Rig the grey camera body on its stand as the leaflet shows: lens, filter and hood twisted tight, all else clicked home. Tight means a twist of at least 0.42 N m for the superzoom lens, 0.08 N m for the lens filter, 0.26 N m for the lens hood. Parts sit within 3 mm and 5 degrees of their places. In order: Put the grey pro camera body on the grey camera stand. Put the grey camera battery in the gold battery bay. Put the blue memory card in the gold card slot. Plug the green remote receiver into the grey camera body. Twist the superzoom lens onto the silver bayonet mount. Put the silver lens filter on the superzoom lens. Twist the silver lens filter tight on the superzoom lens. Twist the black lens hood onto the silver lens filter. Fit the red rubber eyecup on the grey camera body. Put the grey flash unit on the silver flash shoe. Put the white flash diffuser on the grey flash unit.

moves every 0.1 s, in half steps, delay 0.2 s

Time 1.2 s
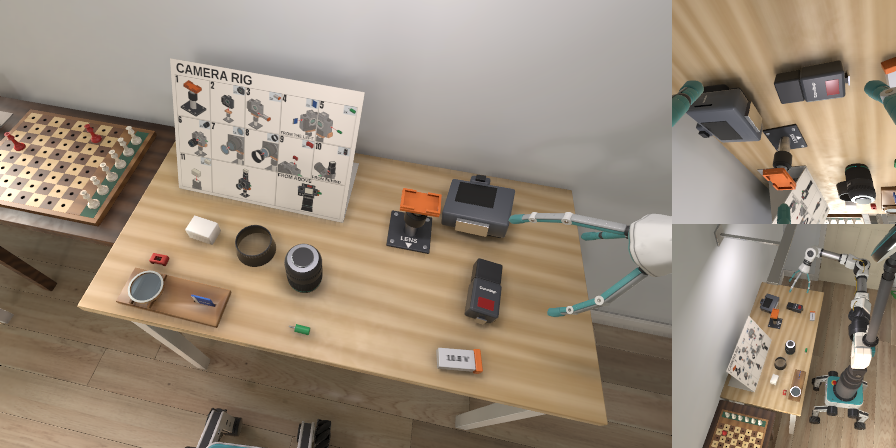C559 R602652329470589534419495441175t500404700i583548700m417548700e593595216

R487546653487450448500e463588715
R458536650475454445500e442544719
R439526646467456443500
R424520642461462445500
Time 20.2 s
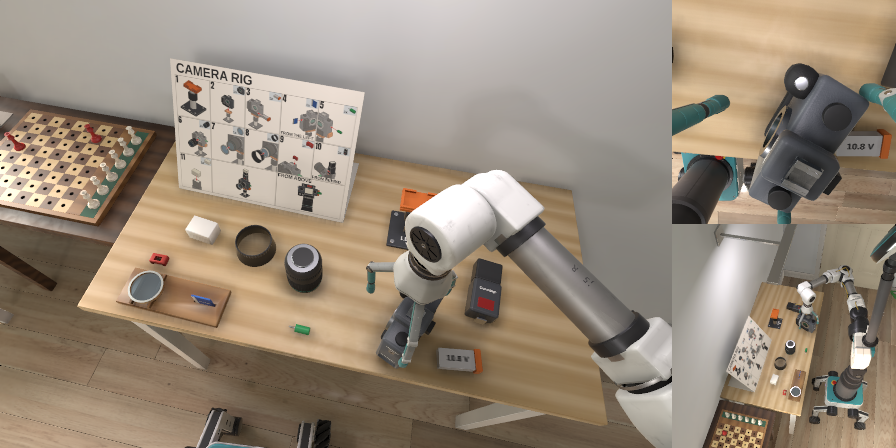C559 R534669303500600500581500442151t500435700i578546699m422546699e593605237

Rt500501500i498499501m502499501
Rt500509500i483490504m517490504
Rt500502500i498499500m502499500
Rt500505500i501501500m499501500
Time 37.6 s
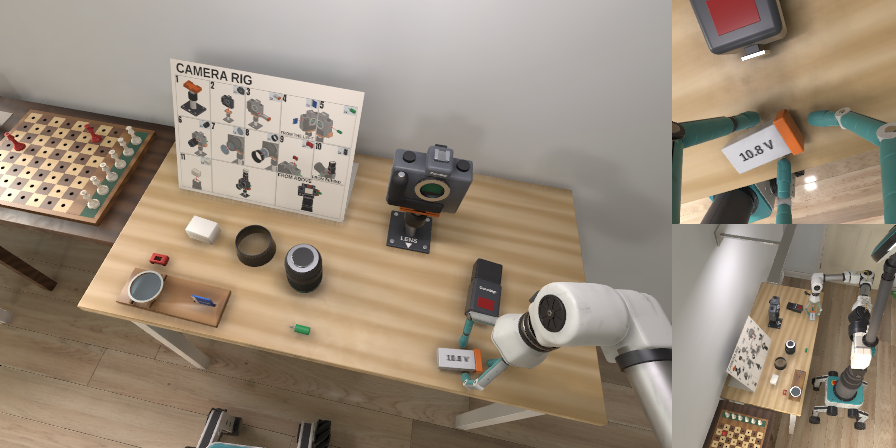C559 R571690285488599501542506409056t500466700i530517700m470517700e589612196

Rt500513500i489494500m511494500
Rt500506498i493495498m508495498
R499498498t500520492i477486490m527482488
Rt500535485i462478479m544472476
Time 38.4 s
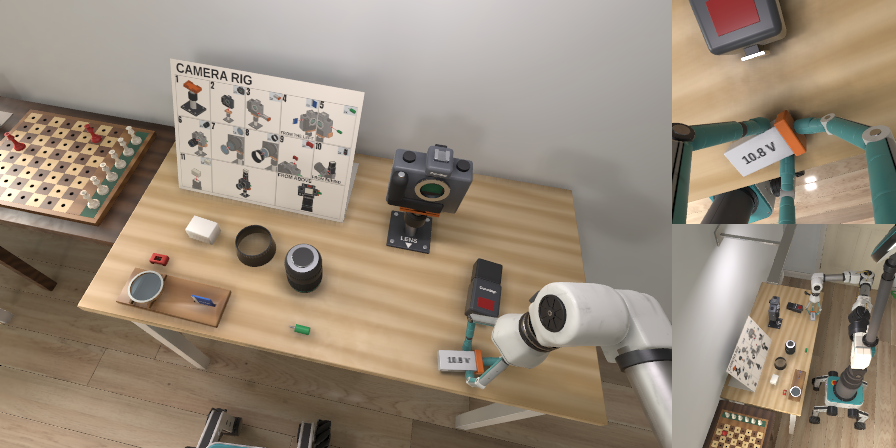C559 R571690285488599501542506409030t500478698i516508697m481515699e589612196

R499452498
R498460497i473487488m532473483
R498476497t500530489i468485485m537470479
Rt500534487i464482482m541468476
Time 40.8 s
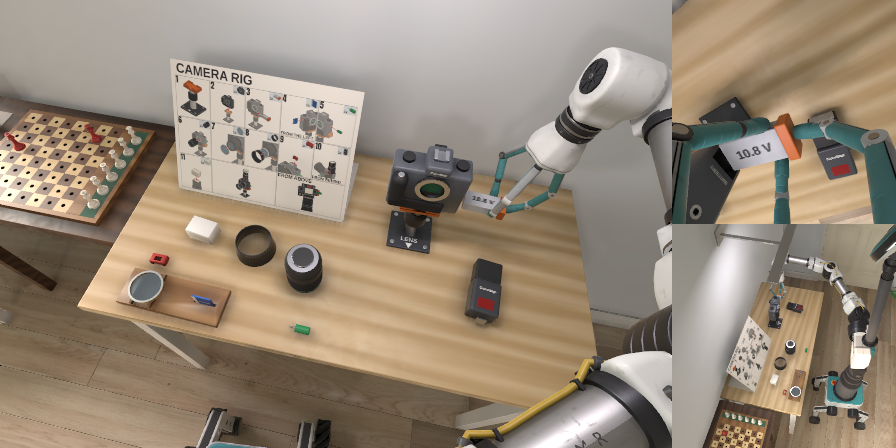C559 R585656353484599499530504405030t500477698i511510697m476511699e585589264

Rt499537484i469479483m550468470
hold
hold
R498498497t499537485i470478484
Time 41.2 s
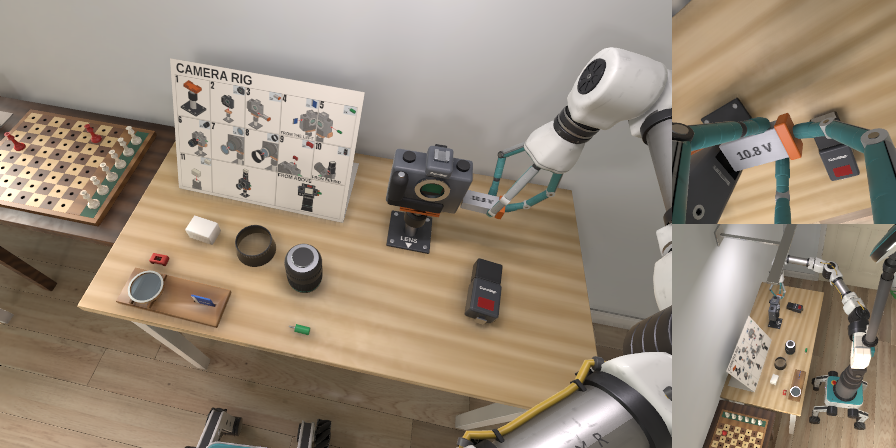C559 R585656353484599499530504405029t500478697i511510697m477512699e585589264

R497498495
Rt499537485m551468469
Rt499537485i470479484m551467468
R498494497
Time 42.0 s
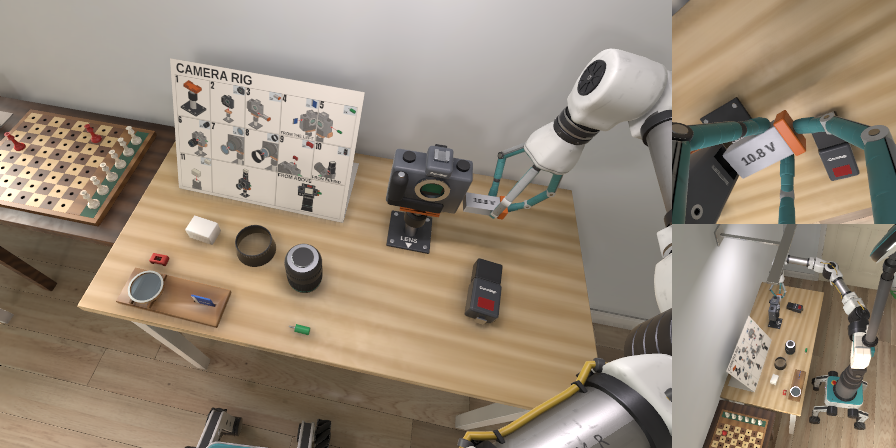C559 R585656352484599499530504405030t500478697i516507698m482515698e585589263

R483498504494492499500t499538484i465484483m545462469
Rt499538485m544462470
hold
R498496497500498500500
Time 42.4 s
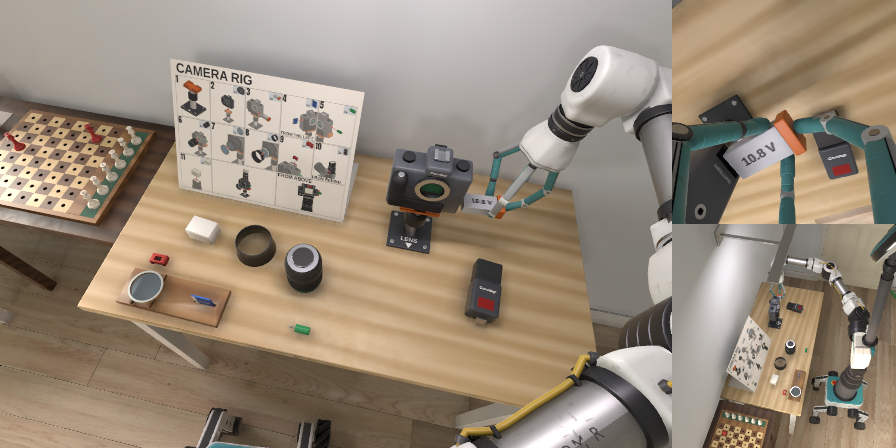C559 R583656353485599496534502406030t500478697i516508698m482515698e583589266

Rt499538484i465485484m544461470
hold
Rt499538485m542461471
R498496497501504497500
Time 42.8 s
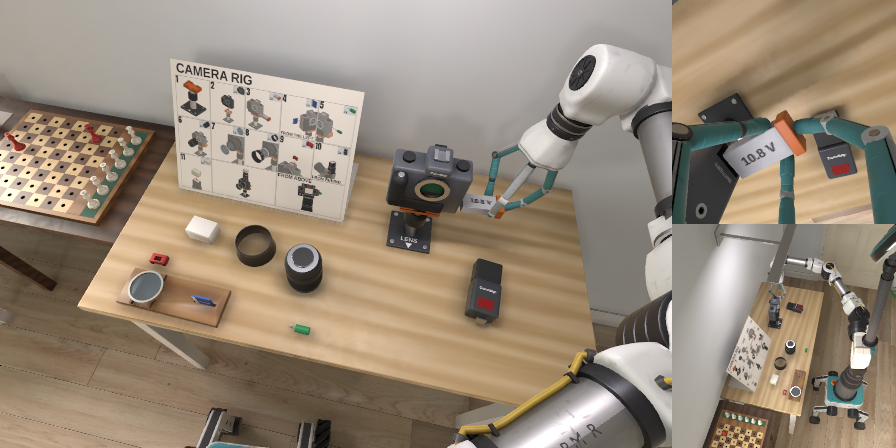C559 R583656353485599496534502406030t500478697i515508698m481515698e583589266

R497496495501510494500t499537485i466485484m542460471
R495496496503514493500
R492496496e502494496
R492496498501506497500t499536486i468485485
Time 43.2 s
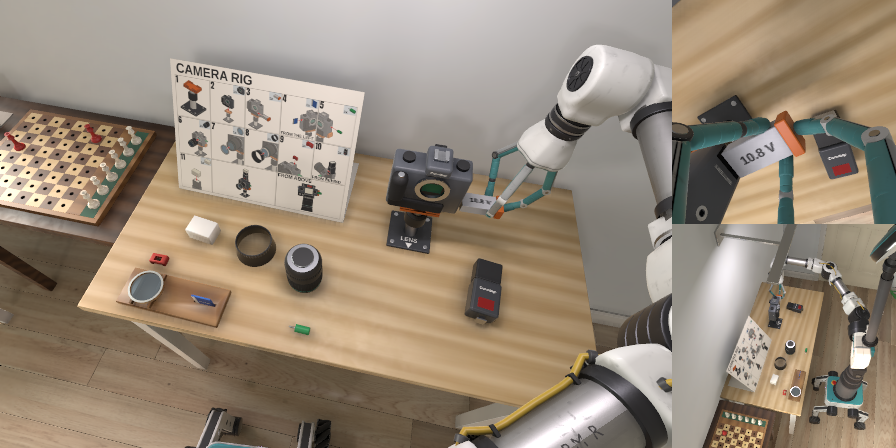C559 R583656353487599497529501404030t500477697i514509697m479514698e584589265

hold
R496496498500502500500
R498496497
hold
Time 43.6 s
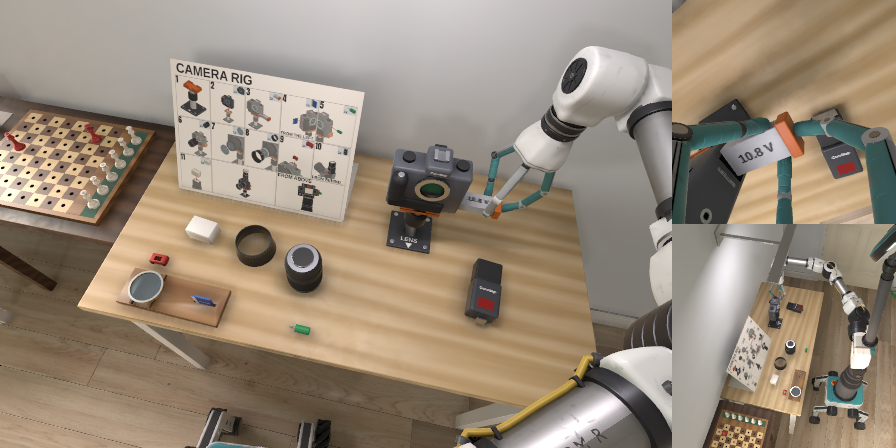C559 R583657353488599498527501404030t500477698i513509697m479513698e584588265

Rt499536485i470485486
R494496499503494501500
R490496499504486502500t499536486
R486496500505484504500
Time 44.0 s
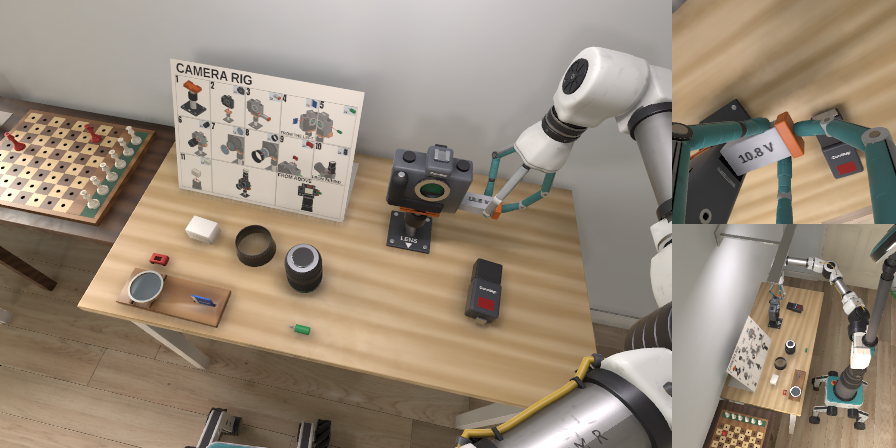C559 R582657353488599498528502404030t500477697i513509697m479513698e584588264

R481496501
R478496500
hold
R483494499501498502500
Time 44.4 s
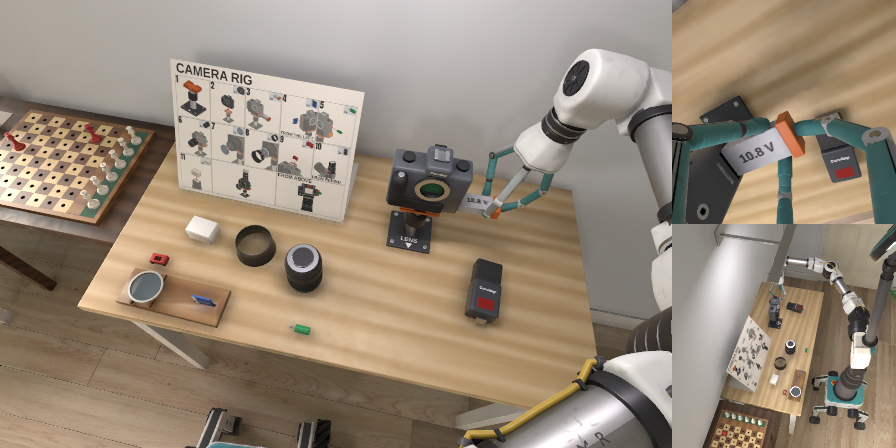C559 R582657353487599499534504406030t500477697i514510697m480514698e585588264

R483492499
Rt499536486i470485487m543460470
hold
R489494498
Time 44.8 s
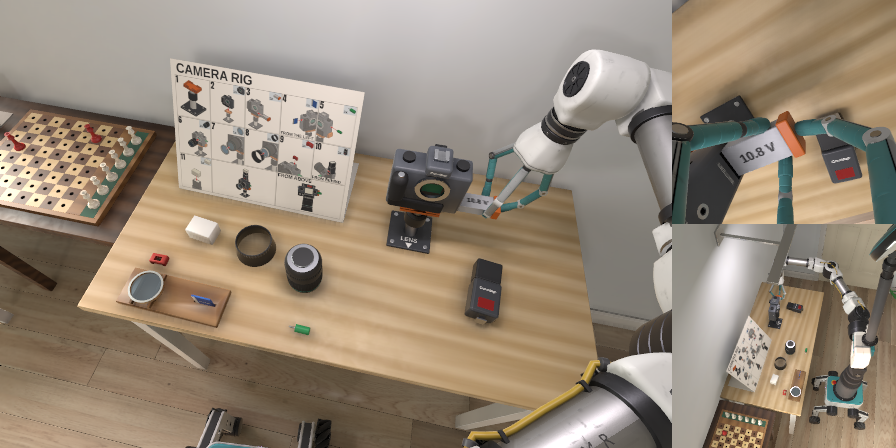C559 R582657353487599500534504406030t500478697i515510697m480514698e585588264

R502494496
R508494494
hold
hold
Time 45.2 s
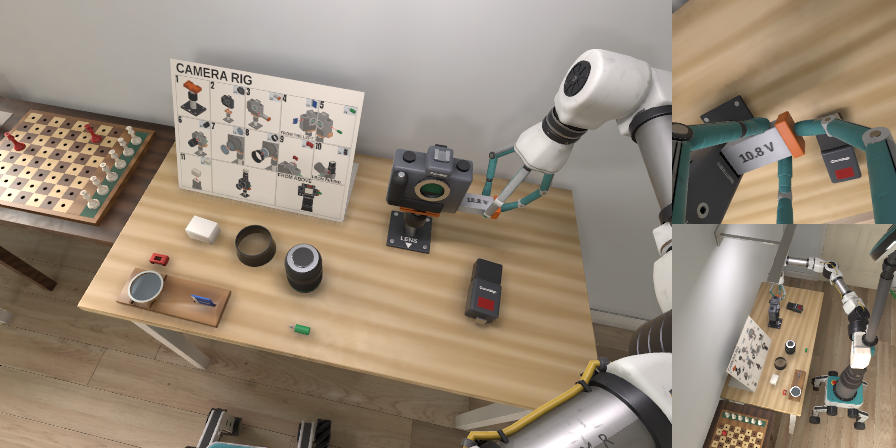C559 R582657353486599500535504406030t500477698i514509697m479513698e584588264

R502498496t499536486i472486488
Rt499536486
Rt499536486
Rt499536486
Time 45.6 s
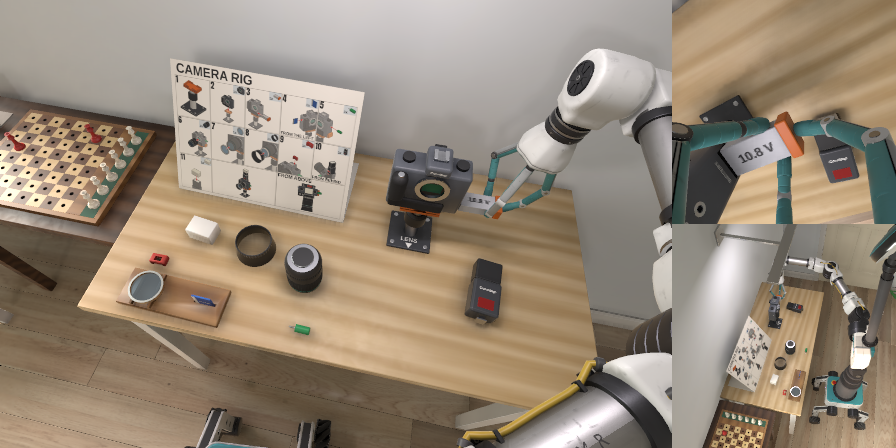C559 R583656353486599500535504406030t500477698i513509697m479513698e585589263

Rt499536486i473486488
R497492499t499536486
R494488502499498498500t499536486
R492486503t499536486
R490490499t499536486
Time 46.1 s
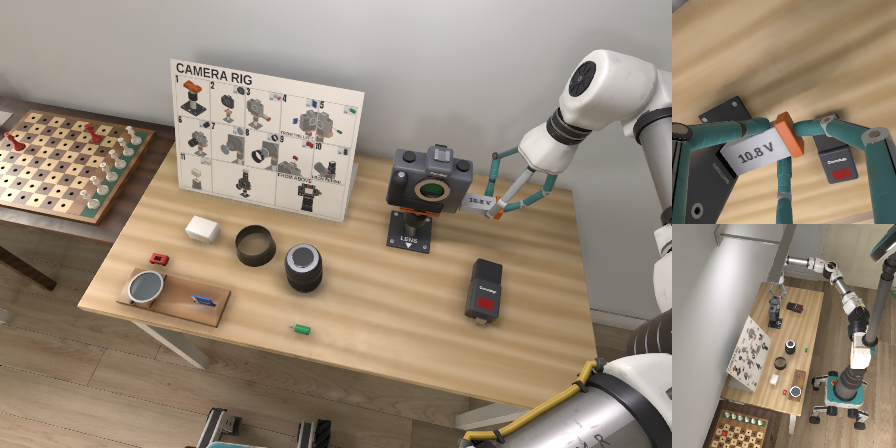C559 R583656353486599499535504406030t500477698i514509697m479513698e585588264

R492496498t499536486
R492498496t499536486i473487489
R493500497t499536486
R492500496t499536486
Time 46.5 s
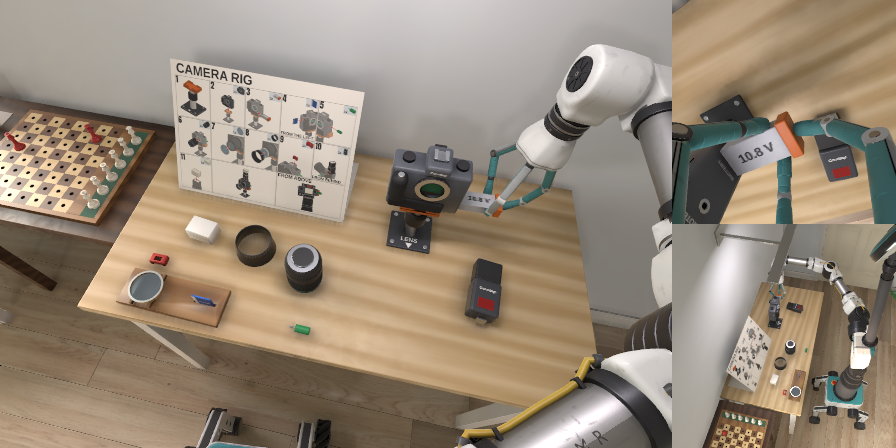C559 R582656353487599499536504407030t500477698i513509697m479513698e584588264

Rt499536486
R495500496t499536486
R492498498t499536486
R487496499t499536486
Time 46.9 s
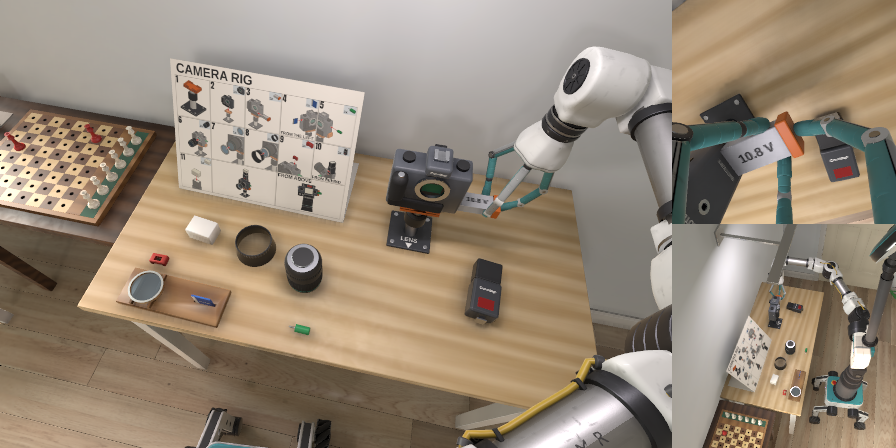C559 R582656353487599499536504407030t500477698i514509697m479513698e584588264

R484494501t499536486
Rt499536486
Rt499536486
Rt499536486i474486489
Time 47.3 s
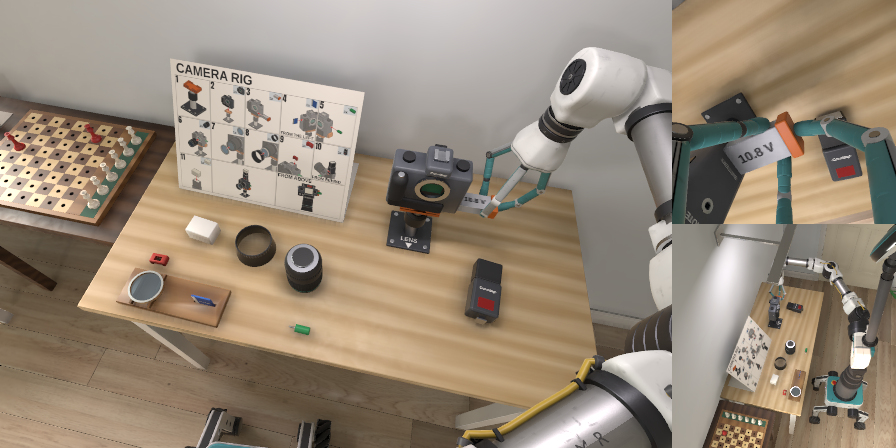C559 R580656353487599499535504407030t500477698i513509697m479513698e584588264

Rt499536486
Rt499536486
R490494499t499536486
R475494502t499536486
R460494505t499536486
R454496507t499537486
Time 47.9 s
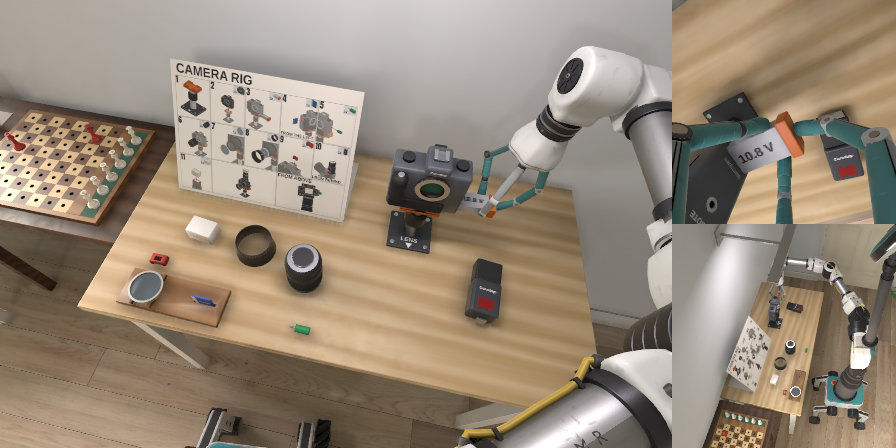C559 R579656354487599499535504407030t500477698i514509697m479513698e584588265

R456496506t499537486
R466496503t499536486m544461470
R477496501t499536485
Rt499536486
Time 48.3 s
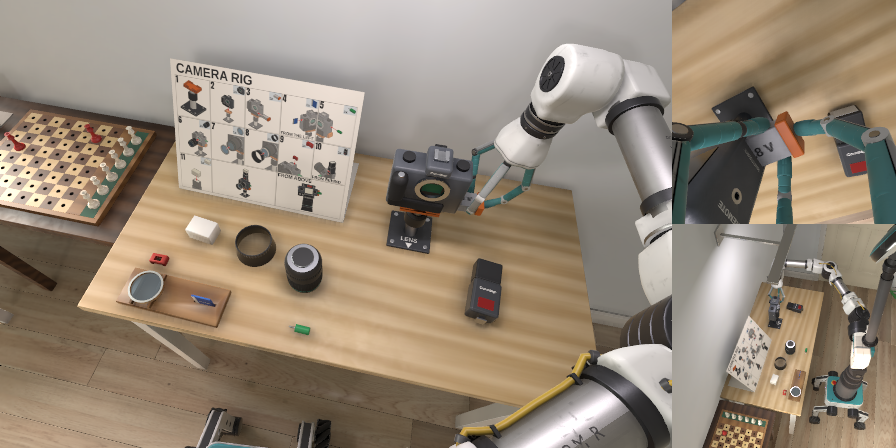C559 R572656355487599499536504407030t500477698i514509697m479513698e583588266

R492494498t499536486
Rt499536486
Rt499536485
Rt499536485
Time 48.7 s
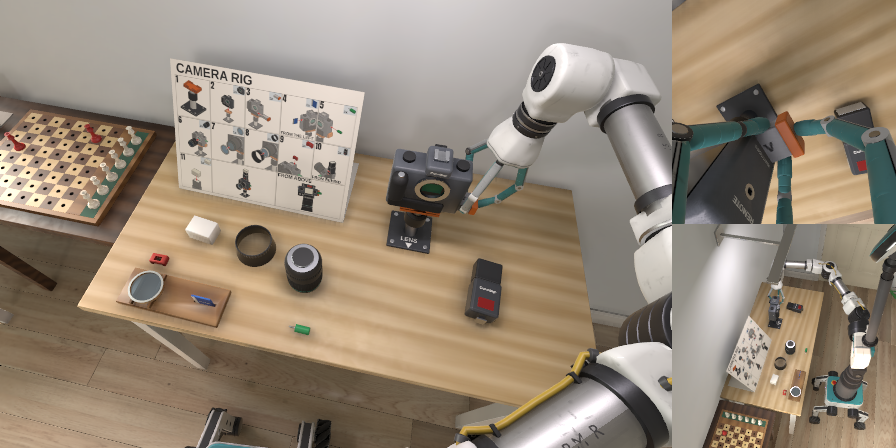C559 R571656355487599499535504406030t500477697i514509698m479513698e583588266

R501496497t499519494i486493495m525480489
R516496494t500500501i500500501m500500501
R524496493t500499500i501500500m499500500
Rt500499500i502501500m499500500
Rt500499499m500500499
Rt500498500i502501500m499500500
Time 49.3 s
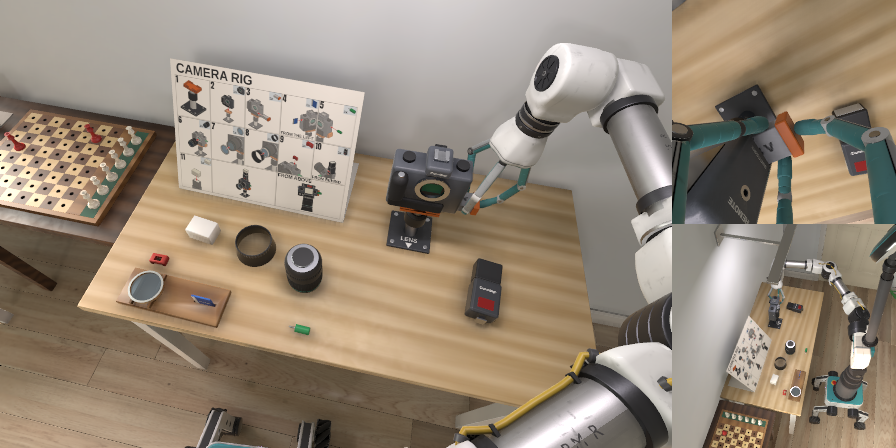C559 R574656355487599499535504407035t500475698i515510698m476515699e584588266

Rt500490501i512506501m493504500
Rt500484501i518510501m485507500
Rt500481501i521511501m483509500
Rt500482501i519510501m484509501
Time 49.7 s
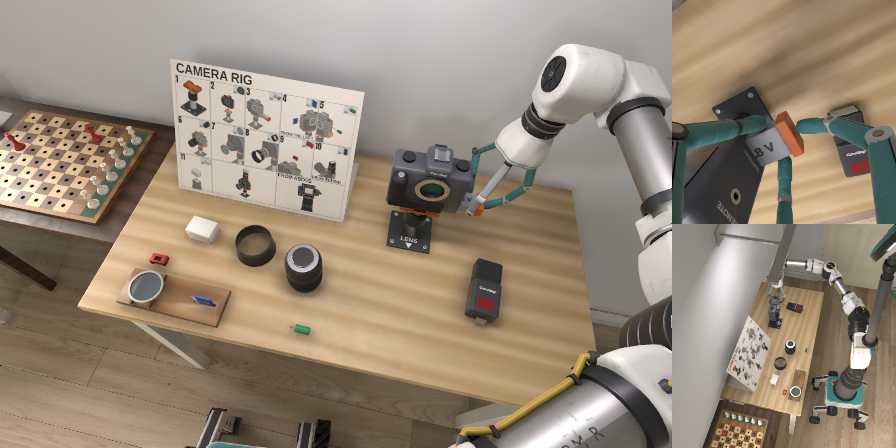C559 R574656355487599499536504407048t500468699i523514699m472517699e584588266

Ri513507500m491505500
Rt500495500m496502500
hold
hold
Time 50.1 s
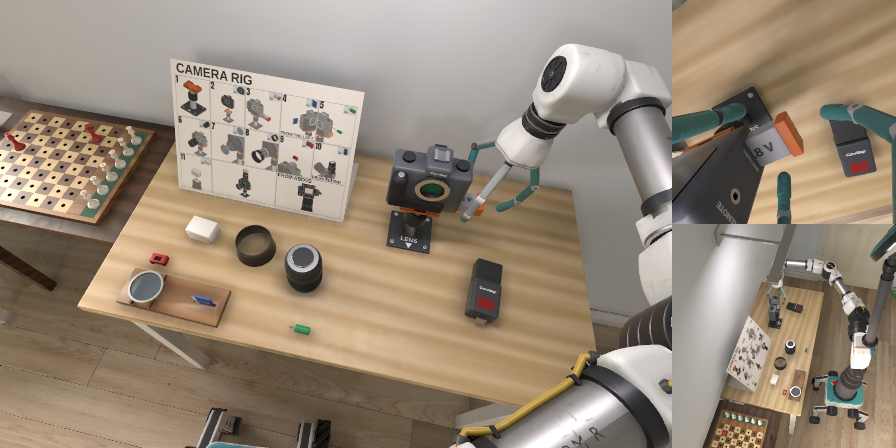C559 R574656355487599499535504407092t500447700i545526700m454527699e584588266

R477492498
R460490501
R443486502e493490512
R442486503
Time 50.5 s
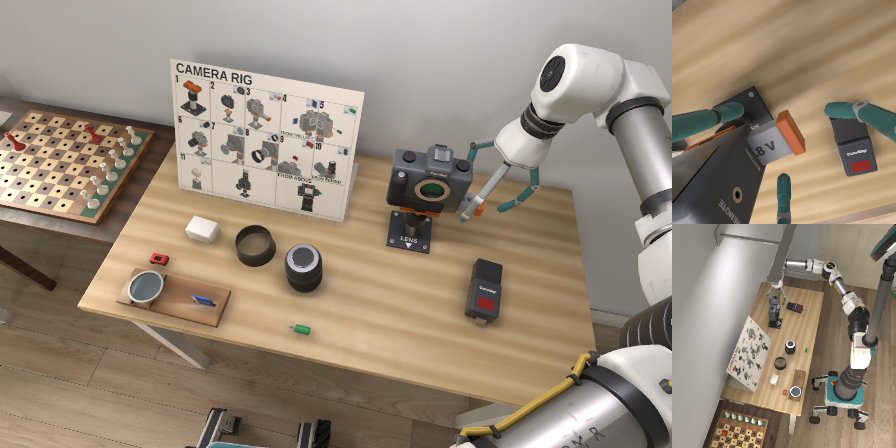C559 R570655355487599499535504407094t500447699i546527699m454527699e584588266

R443490504
R446494505
R450496507
R451496506
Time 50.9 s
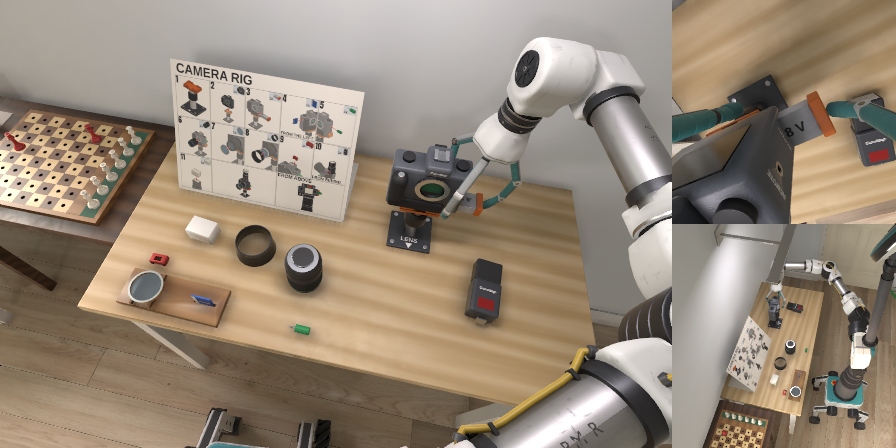C559 R562654356487599499536504407095t500447699i548528699m454527699e582586268

R450496507i493496501
R447496507i487492501
R454498507i484490501
R460498505i477486501
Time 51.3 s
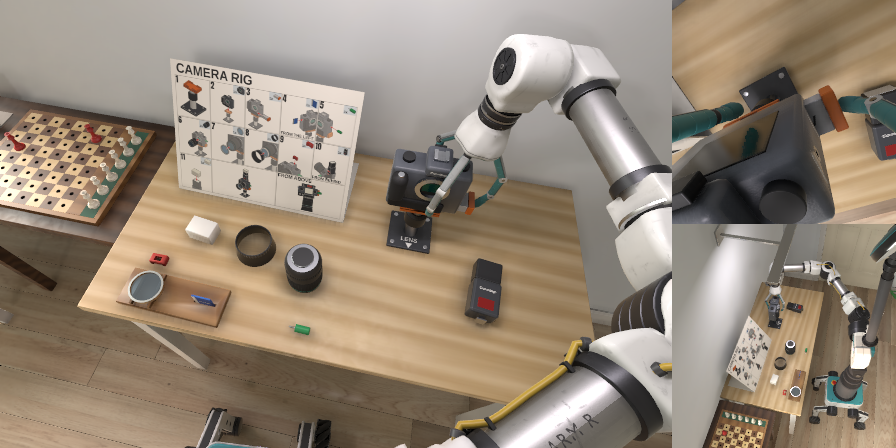C559 R555654357488599499535503406107t500447699i564538698m454527699e581586270

Ri470481501
Ri465478501
Ri462477500
Ri462477499
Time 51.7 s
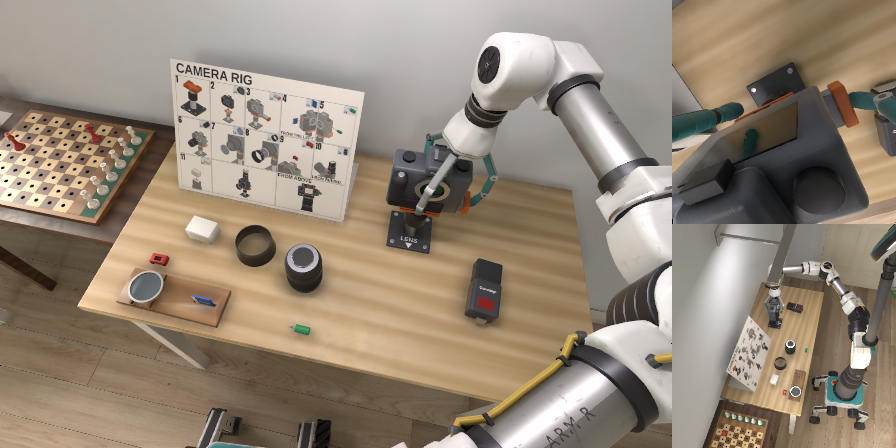C559 R552654358488599499535503406105t500447699i560535699m454527699e580585272

Ri462477498
R490496499i460476497
R517496493i459475496
R550494488i457474495
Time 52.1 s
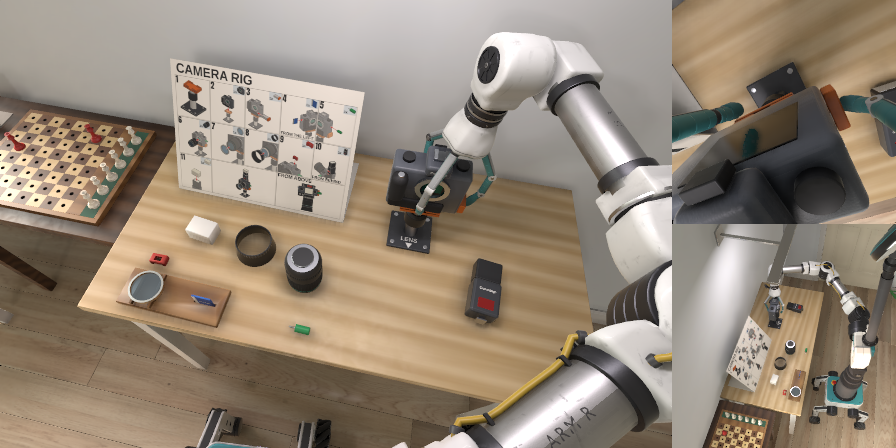C559 R553654358488599499535503406102t500447699i558533699m454527699e580585272

R573484483i459475494
R577472482
R560462486i481488495
R542462491i495497499e502488489
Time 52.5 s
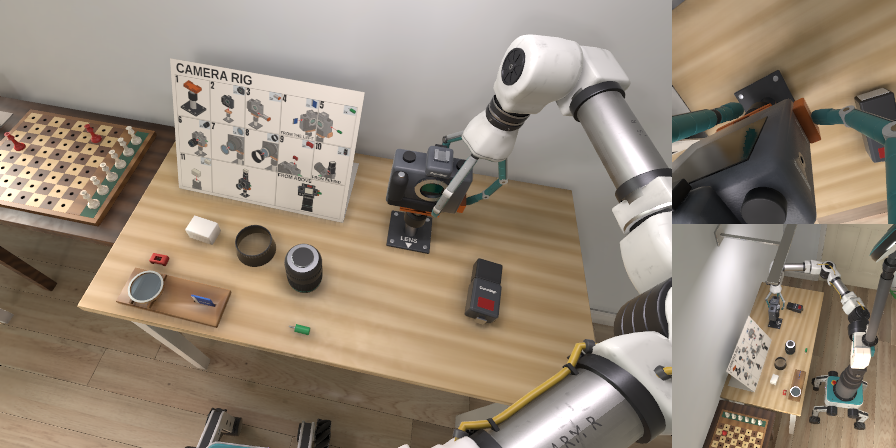C559 R565652356487599499536504407071t500447699i518509695m454527699e582586268

R523474494i521513505
Ri529518505
Ri525515503
Ri513508501
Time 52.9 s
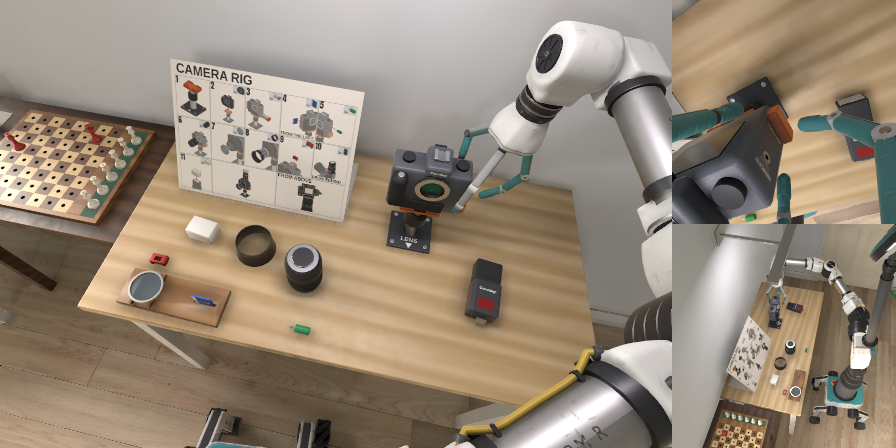C559 R569648355486599499536504407083t500447699i533519699m454527699e583584266

hold
R492494491t500503500i496498500m503499500
R463476462502496499500t500509500i490495500m508496500
R429458430502494496500t500512500i490494500m511494500
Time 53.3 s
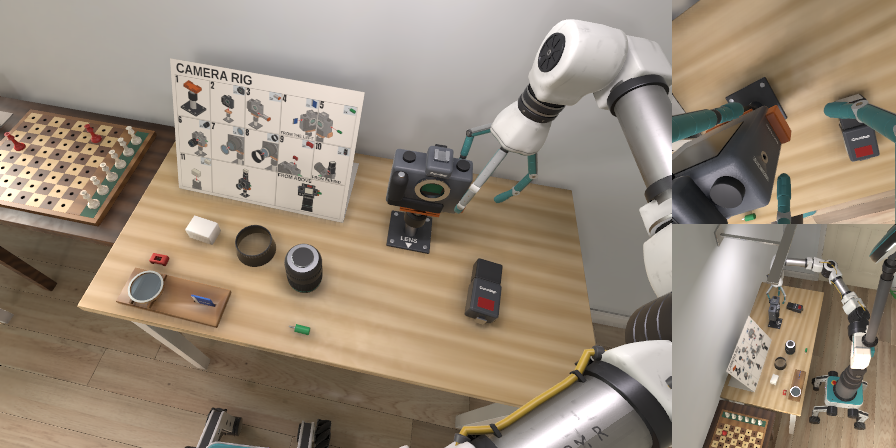C559 R569648354487599499536504407089t500449699i543525700m455526699e583584266

R401444405504490495500t500512500i490494500m510494500
R379440386501486494500t500499499i490494500m510494500
R363436373499480496500t500501500i489494500m510494500
R488484486503500498500t500520503i502501501m497501501 B500500500
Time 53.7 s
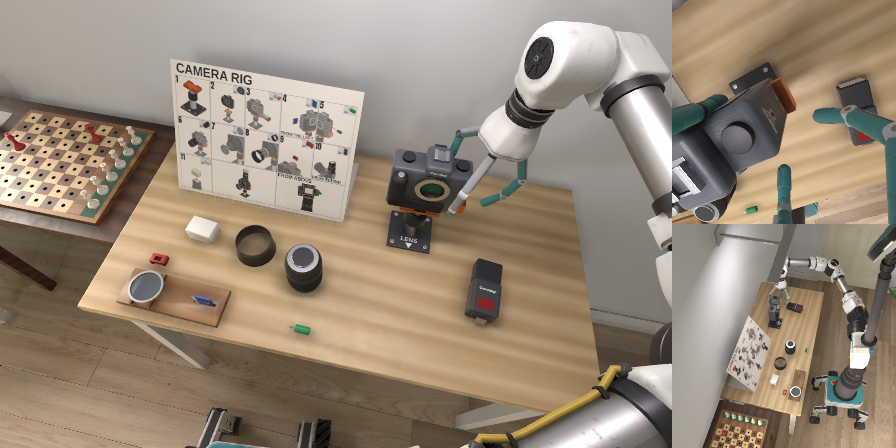C559 R561643347489599499531502405088t500420697i530517700m469518699e586583258

Rt500532503i520512500m481510500
Rt500540503m481511500
Rt500540500
Rt500541500
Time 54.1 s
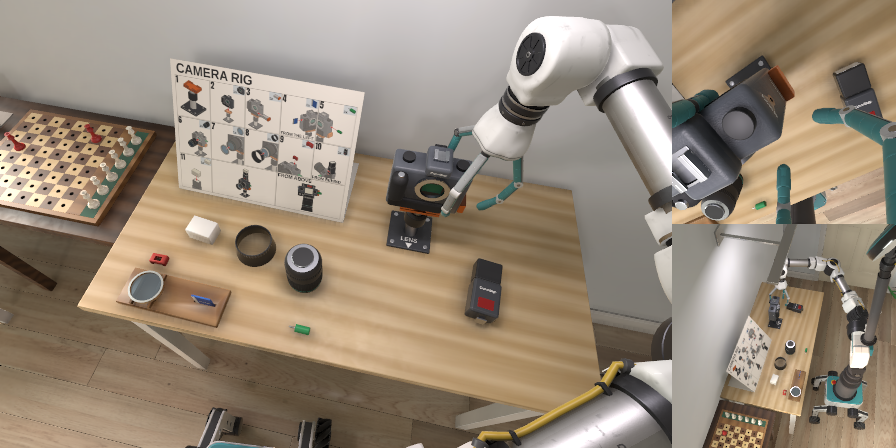C559 R560643348491600500527502404109t500425698i546527700m454527700e585583260

hold
R494492480
R495492482
R496492483
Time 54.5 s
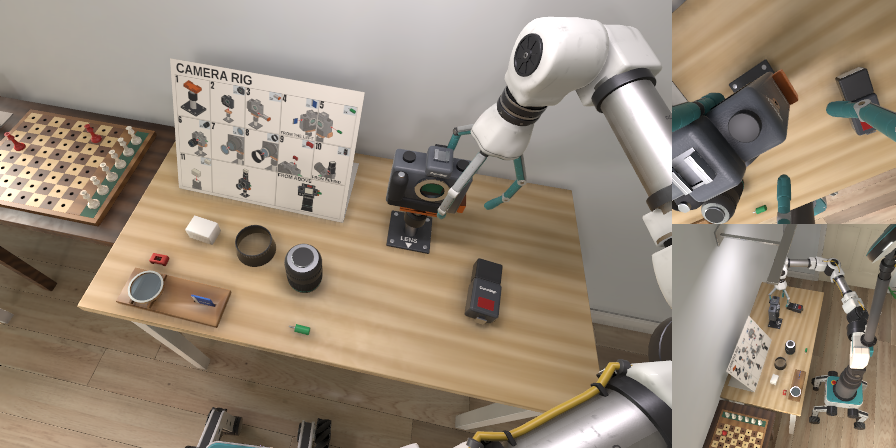C559 R560643348491600501528503404109t500427699i548528700m452528700e586583260

R496492483
R497492485503492501500t500537499
R497494485
R496494486
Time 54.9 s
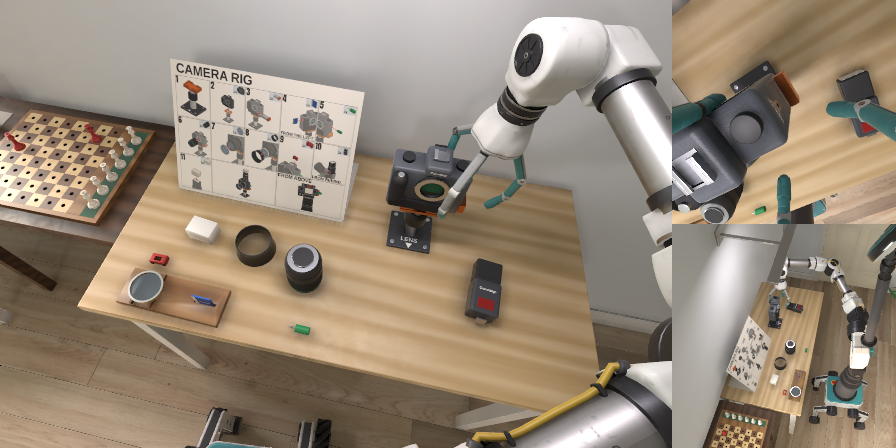C559 R560643349491600501529504404108t500429699i548528700m452528700e586583260

R497494488
hold
hold
R497494485
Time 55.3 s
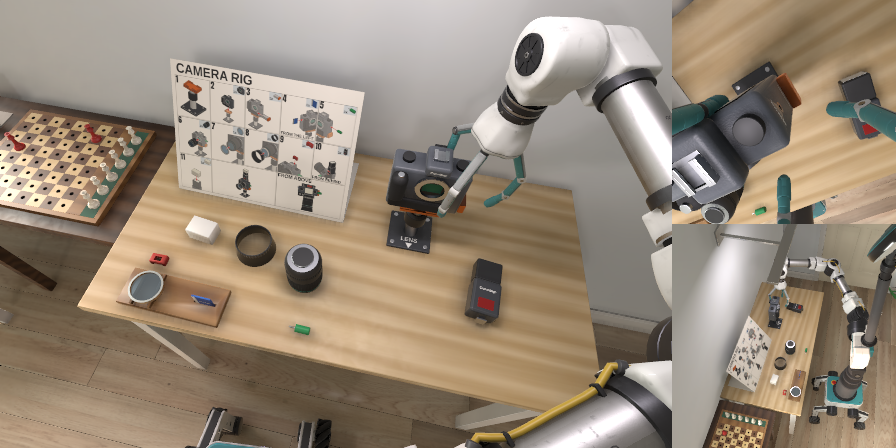C559 R560643350491600502530505405106t500433699i548528700m452528700e585583260

hold
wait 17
R509488503t500518501i500499500
R522478522t500517500i487492499m513492499
R530458523t500528499i469482495m531482495
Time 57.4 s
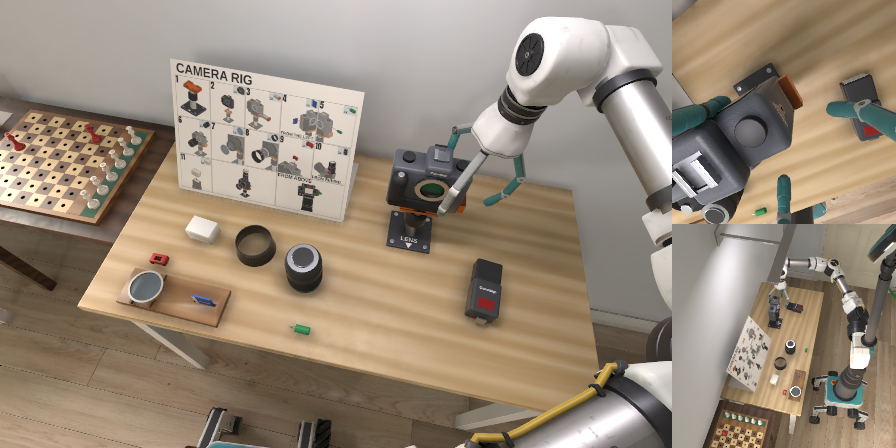C559 R560643350491600502531505405104t500435699i548528700m452528700e585583261

R529442514t500537495i454474488m546473488
R521428503t500497500i515509501m485509501
R513420494t500490500m469518504
R505412489t500487500m464519503
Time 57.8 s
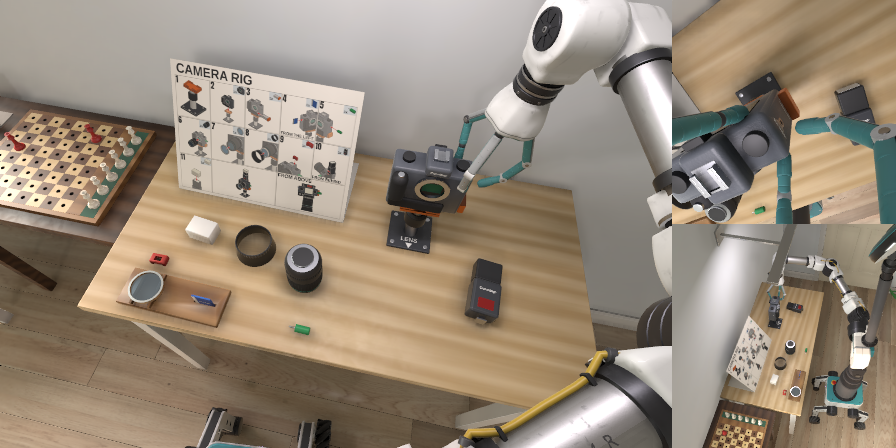C559 R565636354491600501532504405045t500454699i514508694m480513696e583581265

R499422491t500495500m488506500
R497438495t500500501m499500500
R497452495t500502500m504498500
R497472495
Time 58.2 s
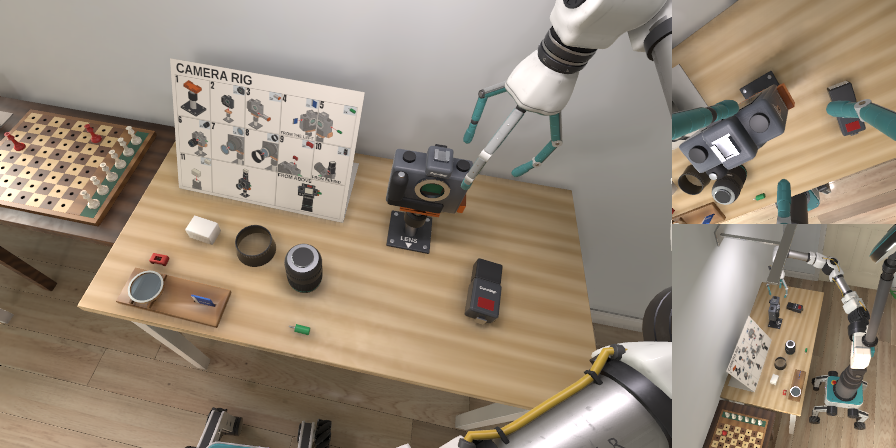C559 R566622352491600502532505405103t500442700i548528699m448530699e581576266

R496486498
hold
hold
hold
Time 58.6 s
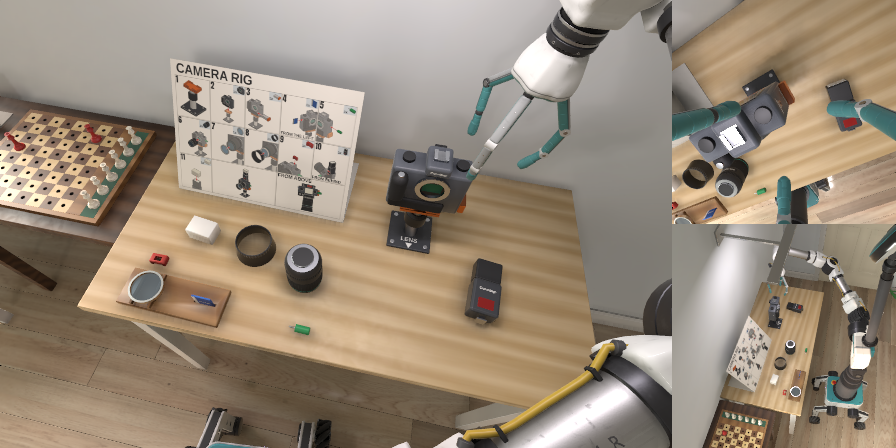C559 R566619352491600502532505405100t500444699i548528699m451529699e580575266

R445500482499486491500t500503500i497498500m503498500e498490497
R393506466499470484500t500509500i493496500m507496500
R349514454497460481500t500513500i489494500m511494500
R341522452497460481500t500512500i490494500m510494500
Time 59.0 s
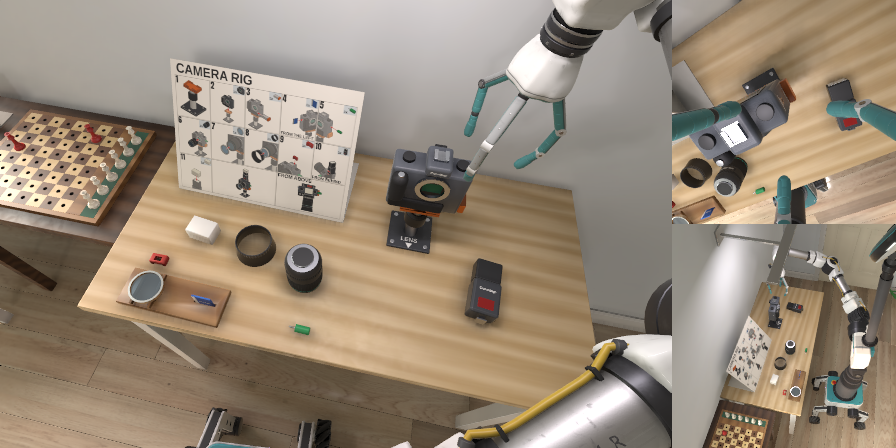C559 R559620350495600501539503408093t500448699i545526699m454527699e580573266

R342532454493462483500t500512500i490494500m510494500
R343538456493464483500t500512500i490494500m510494500e466484547
R344542457493466486500t500512500i490494500m510494500e456478556
R346542456493466486500t500512500i490494500m510494500
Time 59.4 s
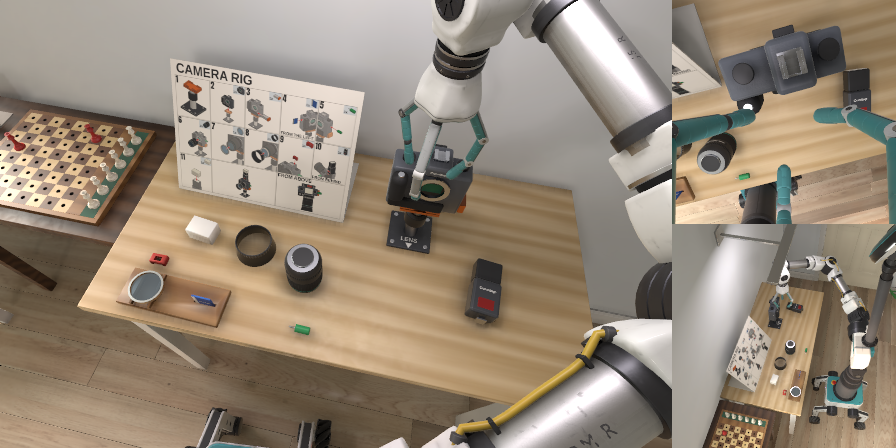C559 R530626342508600498561493421057t500467699i531518699m469518699e576571271

R347546458491468487500t500511500i490494500m510494500
R347550458491468487500t500505500i490494500m510494500
R348552459489470488500t500504500i496498500m504498500
R348552459489470488500t500503500i496498500m504498500e403492586
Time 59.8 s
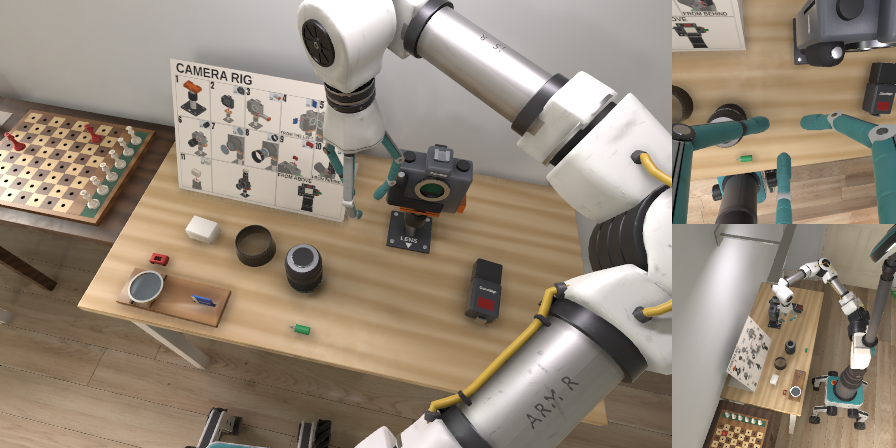C559 R507633336517598496573485433032t500478699i519511699m480512699e565567284

R350554458491472489500t500509498i490494497m510494497e389496586
R350556458491472489500t500501500i498499500m502499500e378502584
R350558458491474489500t500506498i492495497m508495497e370508579
R351560460489474491500t500497502i505503502m496502502
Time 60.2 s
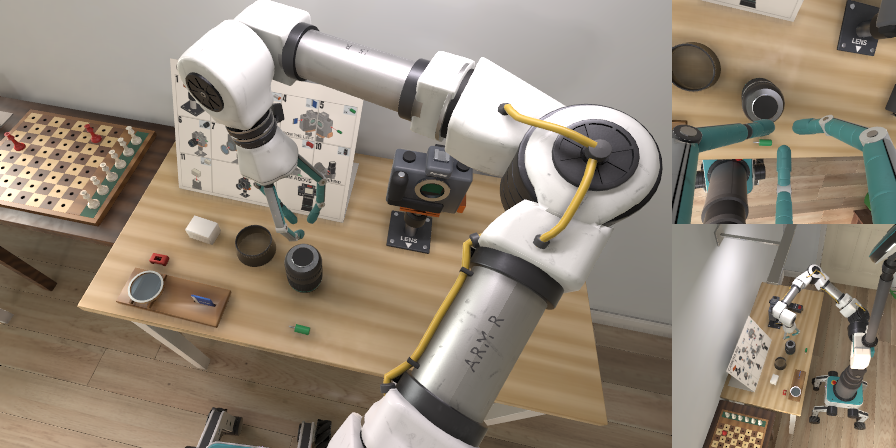C559 R479644328526596494583474450018t500484699i512507698m487508698e545565300

R352562462489474491500t500498501
R354564461489476491500
R355564462489476491500
R355566462489478491500
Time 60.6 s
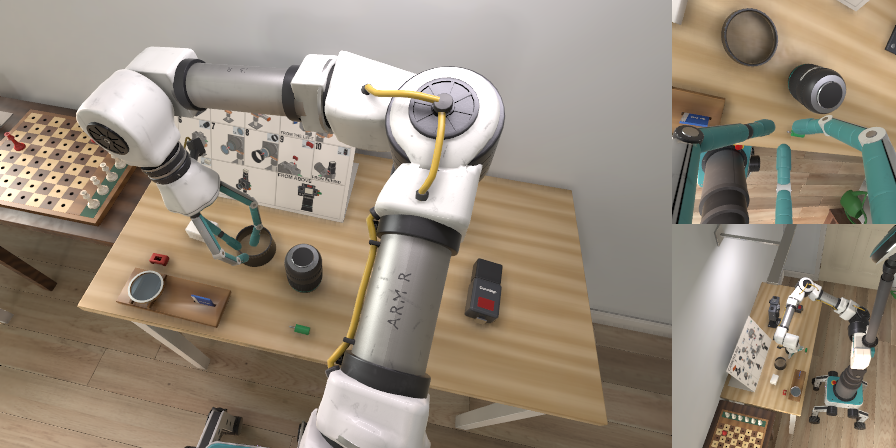C559 R457653323533594492587466463023t500482699i516509700m484509700e519569313

R356568464489478491500
R364570466490480492500e347554508
R402566472492484496500
R445556479496490498500
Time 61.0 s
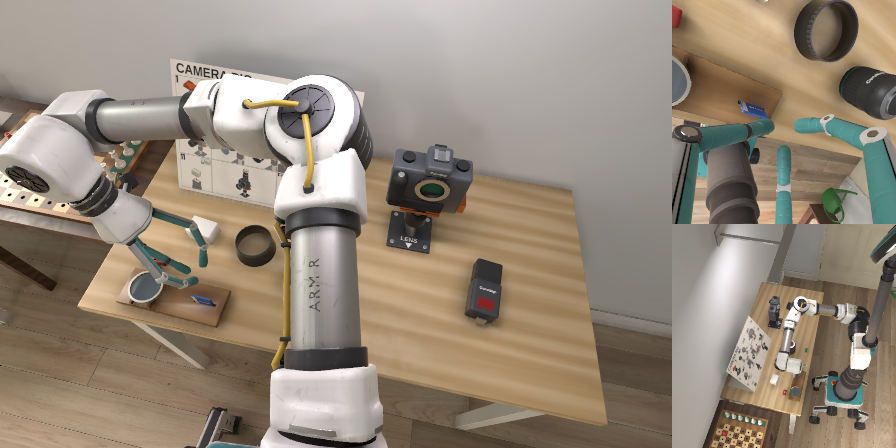C559 R430667316541591489588458479024t500482699i516509700m484509700e490578318

R481536489
hold
hold
hold
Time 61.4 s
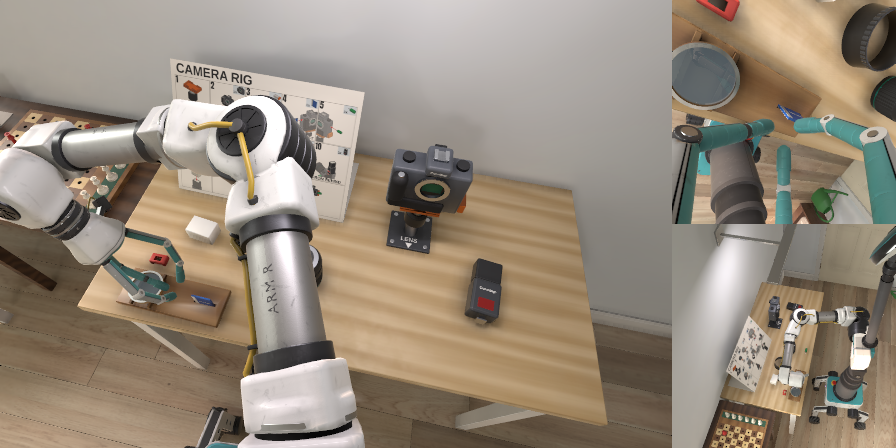C559 R426673315542590489588457482024t500482699i516509700m484509700e481583318

hold
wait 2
R502500499
hold
hold
